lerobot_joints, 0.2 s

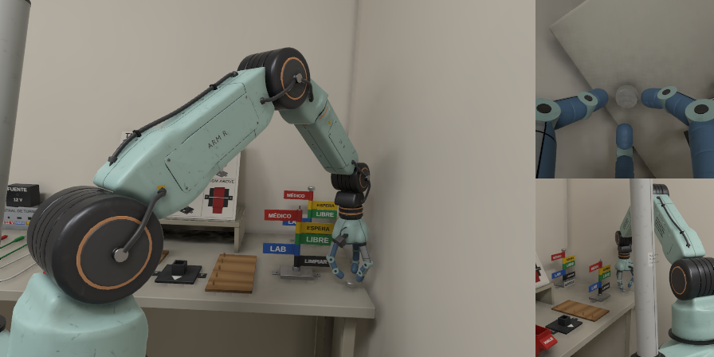R joints 9 39 82 -3 46 -73, 565 -110 39, 5 -7 -100, 42 91 -4, 38, tips 0 -27 146, 23 13 146, -23 13 146. Torso joints 221. Base. Camera -239 -379 407, 82 55 -16, 56 -83 4
{"j1.pos": 9.1, "j2.pos": 38.7, "j3.pos": 81.7, "j4.pos": -2.7, "j5.pos": 46.1, "j6.pos": -72.6, "grip.pos": 27, "thumb_x.pos": 0.0, "thumb_y.pos": -26.9, "thumb_z.pos": 146.4, "index_x.pos": 23.2, "index_y.pos": 13.4, "index_z.pos": 146.5, "middle_x.pos": -23.5, "middle_y.pos": 13.3, "middle_z.pos": 146.5, "t1.pos": 220.9, "forward.pos": 0.0, "left.pos": 0.0, "turn_left.pos": 0.0}

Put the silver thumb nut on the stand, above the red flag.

{"j1.pos": 9.1, "j2.pos": 39.9, "j3.pos": 81.8, "j4.pos": -2.9, "j5.pos": 44.9, "j6.pos": -71.3, "grip.pos": 27, "thumb_x.pos": 0.0, "thumb_y.pos": -27.0, "thumb_z.pos": 146.3, "index_x.pos": 23.3, "index_y.pos": 13.4, "index_z.pos": 146.4, "middle_x.pos": -23.5, "middle_y.pos": 13.4, "middle_z.pos": 146.4, "t1.pos": 220.9, "forward.pos": -0.1, "left.pos": 0.1, "turn_left.pos": 0.0}
